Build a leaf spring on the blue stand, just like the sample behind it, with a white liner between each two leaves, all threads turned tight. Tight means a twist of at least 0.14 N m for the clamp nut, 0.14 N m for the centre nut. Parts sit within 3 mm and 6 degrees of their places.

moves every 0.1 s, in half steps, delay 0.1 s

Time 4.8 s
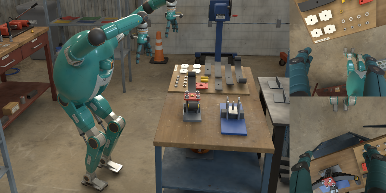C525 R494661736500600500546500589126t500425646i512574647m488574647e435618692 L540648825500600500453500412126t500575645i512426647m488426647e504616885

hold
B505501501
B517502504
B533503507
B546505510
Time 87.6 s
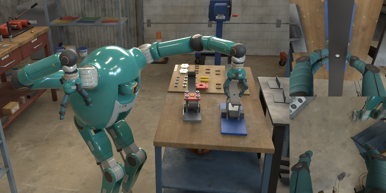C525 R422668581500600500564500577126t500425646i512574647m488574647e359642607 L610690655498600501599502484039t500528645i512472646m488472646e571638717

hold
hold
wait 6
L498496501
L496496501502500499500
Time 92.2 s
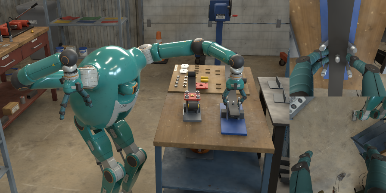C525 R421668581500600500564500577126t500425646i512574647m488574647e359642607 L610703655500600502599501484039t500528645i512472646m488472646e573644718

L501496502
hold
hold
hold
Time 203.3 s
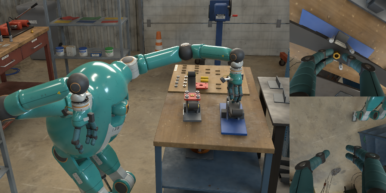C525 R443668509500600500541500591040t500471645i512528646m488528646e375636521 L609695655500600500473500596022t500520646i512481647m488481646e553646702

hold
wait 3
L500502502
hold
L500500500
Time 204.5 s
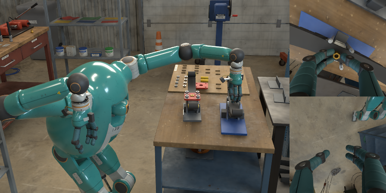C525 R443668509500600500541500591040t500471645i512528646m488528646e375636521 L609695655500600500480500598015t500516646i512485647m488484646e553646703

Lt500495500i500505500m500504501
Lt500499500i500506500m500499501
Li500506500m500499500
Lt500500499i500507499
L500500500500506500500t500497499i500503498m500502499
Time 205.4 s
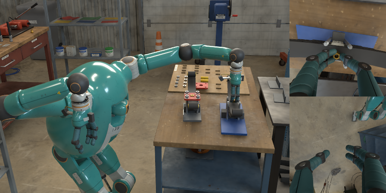C525 R443668509500600500541500591040t500471645i512528646m488528646e375636521 L609695655500600500518500598007t500512646i512489647m488486646e553646703

L502500498500604502500t500487494i500512495m500510496
L502500498500604502500t500485493i500512495m500511496
L500500498500604500500i500513495
L500500498500604500500
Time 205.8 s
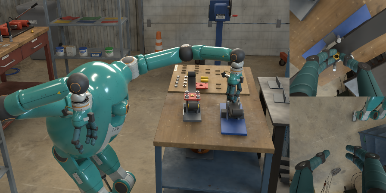C525 R443668509500600500541500591040t500471645i512528646m488528646e375636521 L610695655499600500582500558006t500512645i512490647m488487646e553647702

L500500498500604500500
L498500498500604500500
L498500498500604502500
L498500498500602502500
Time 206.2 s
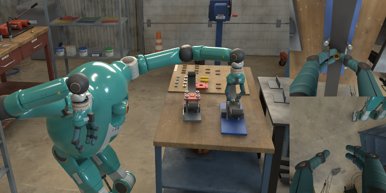C525 R443668509500600500541500591040t500471645i512528646m488528646e375636521 L610695655500600500599500484006t500512646i512491647m488487646e554648702

L496500498500604500500
L496500498500604500500e498496504
L496500500500604502500
L496500500500604502500
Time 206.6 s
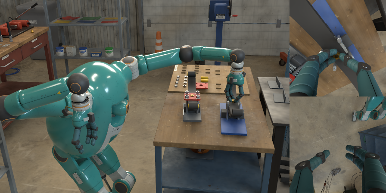C525 R443668509500600500541500591040t500471645i512528646m488528646e375636521 L610695654500600500559500419006t500512646i512491647m488487646e554648702

L496500500500604500500
L496500502500602500500
L496500502500602502500
L496500502500604502500
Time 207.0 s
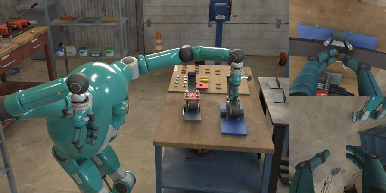C525 R443668509500600500541500591040t500471645i512528646m488528646e375636521 L610695654500600500485500401006t500512646i512491647m488488646e554649702

L496500504500604500500
L498500504500604500500
L498500504500602500500
L498500504500602502500
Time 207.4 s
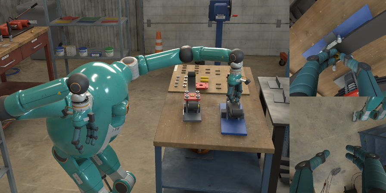C525 R443668509500600500541500591040t500471645i512528646m488528646e375636521 L609695654500600500420500441006t500512646i512491647m488488646e554649702

L500500504500604502500
L500500504500604500500e498496504
L500500504500602500500
L502500504500596500500
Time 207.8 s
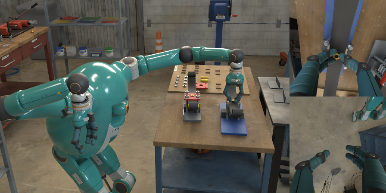C525 R443668509500600500541500591040t500471645i512528646m488528646e375636521 L609695655500600500401500514006t500512645i512491647m488488646e553650703

L502500504500560500500
L500500502500522500500
hold
Lt500487494i500511495m500508497
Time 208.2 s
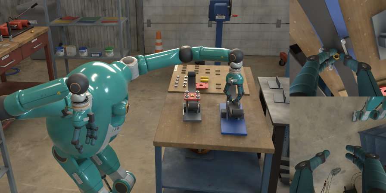C525 R443668509500600500541500591040t500471645i512528646m488528646e375636521 L609695655500600500418500557006t500512645i512490647m488487646e553650703

Lt500492497i500507497m500505499
L502500502502496500500t500497499i500502499m500502500
Lt500501500i500499500m500499500
L500500502500496500500t500502500i500498500m500498500
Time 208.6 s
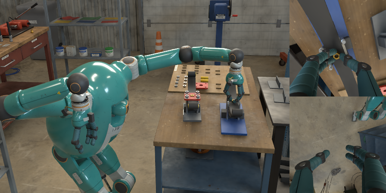C525 R443668509500600500541500591040t500471645i512528646m488528646e375636521 L609695655500600500417500556008t500513646i512490647m488487647e553650703

Lt500503500i500497500m500497500
Lt500504500i500496500m500496500
L502502500500492500500t500505499i500491499m500493499
L500500500500454500500i500492499
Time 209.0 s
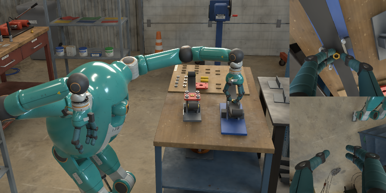C525 R443668509500600500541500591040t500471645i512528646m488528646e375636521 L609695655500600500416500554015t500516646i512486647m488483647e553650703

L500500498500412500500t500503500i500493499m500499500
L500500496500394500500i500499499
L500500496500390498500i500501500
L500500498500388498500i500502500
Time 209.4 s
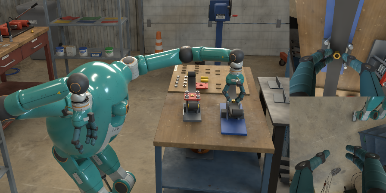C525 R443668509500600500541500591040t500471645i512528646m488528646e375636521 L609696655500600500400500493023t500520646i512479646m488480647e554650703

L500500498500388500500e500494498
L500500498500390500500
L502498498500388498500
L502498500500388498500
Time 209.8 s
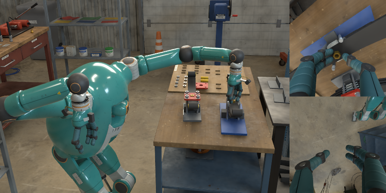C525 R443668509500600500541500591040t500471645i512528646m488528646e375637521 L609696654500600500438500421022t500520646i512481646m488481647e554649702

L502500500500390500500
L502502500500390500500
L502500500500388500500
L502500500500388500500
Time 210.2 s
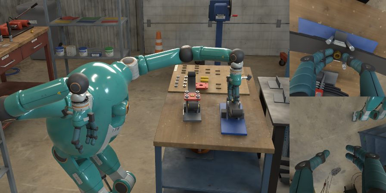C525 R443668509500600500541500591040t500471645i512528646m488528646e375636521 L610695654500600500517500401022t500520646i512481646m488481647e554649702

L502500500500388498500e500490498
L502500502500388498500
L502500502500390500500
L500504502500390500500
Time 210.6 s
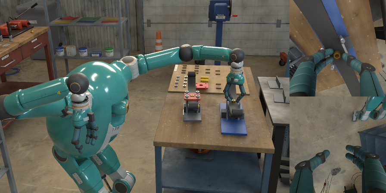C525 R443668509500600500541500591040t500471645i512528646m488528646e375635522 L610695655500600500585500447022t500520646i512481646m488481647e553647702

L500500502500388500500
L500498504500388500500
L500498502500390500500
L500500502502390498500
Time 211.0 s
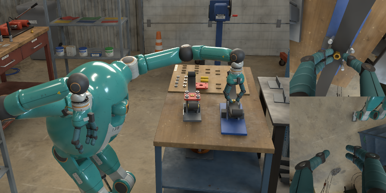C525 R443668509500600500541500591040t500471645i512528646m488528646e375636521 L610695655500600500596500528022t500520646i512481646m488481647e553648702

L498500502502388500500
L498500502500388500500
L498500502500390498500e498494506
L498500500500390498500
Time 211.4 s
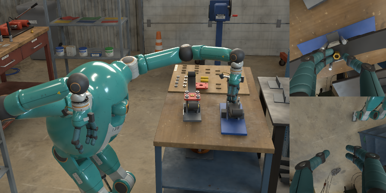C525 R443668509500600500541500591040t500471645i512528646m488528646e375636521 L610695655500600500544500590022t500520646i512481646m488481647e553647702

L498498500498388500500
L498498498498388500500
L498502500500396500500
L498502500502436500500
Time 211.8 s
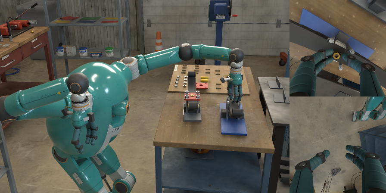C525 R443668509500600500541500591040t500471645i512528646m488528646e375636521 L609695655500600500463500593022t500520646i512481646m488481647e553646703

L500500500500478500500
hold
L500500500500500500500
hold
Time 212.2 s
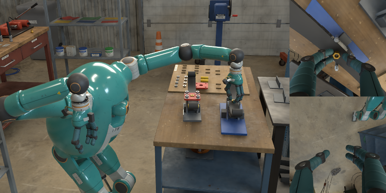C525 R443668509500600500541500591040t500471645i512528646m488528646e375636521 L609696655500600500446500584022t500520646i512481646m488481647e553646703

hold
Lt500495500i500504501m500505500
L500500500500502500500
Lt500494500i500505500m500505500
Lt500494500i500506500m500505500
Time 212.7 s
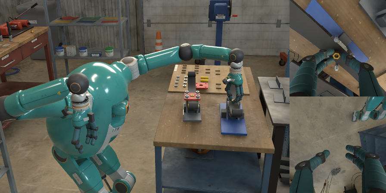C525 R443668509500600500541500591040t500471645i512528646m488528646e375636521 L609695655500600500447500585015t500516646i512484647m488485647e553646703

Lt500495500i500506500m500501500
Lt500498499i500501499m500502499
Lt500493497i500505498m500506498
L500500500500508500500t500488494i500509496m500510496
L502500500500544500500t500489495
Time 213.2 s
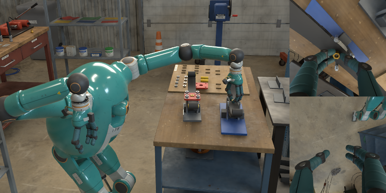C525 R443668509500600500541500591040t500471645i512528646m488528646e375636521 L609695655500600500448500585010t500513646i512487647m488486647e553646703

L502500500500582500500t500489495e500496498
L502500500500600500500t500489495
L502500500500604500500t500488494i500510496m500510496
L502500500500604502500t500486494i500511496m500511496
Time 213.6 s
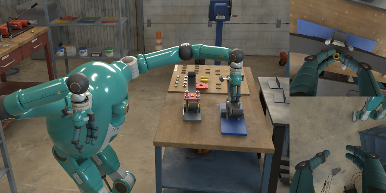C525 R443668509500600500541500591040t500471645i512528646m488528646e375636521 L610696655500600500505500600009t500513645i512487647m488486647e553646703

L502500498500604502500t500485493i500512495m500512495
L500500498500604500500m500513495
L500500498500604500500
L500498498500604500500i500510496
